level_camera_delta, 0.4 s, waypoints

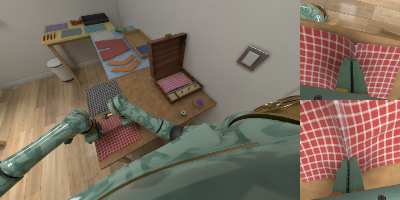R -134 573 236, -2 100 3, -47 -4 88, 2. L -282 572 160, -1 100 3, -46 -4 89, 2. Base. Camera 619, 0 82 57, 100 0 0

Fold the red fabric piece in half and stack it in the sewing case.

R499466505506500503498 L498466504506500504498
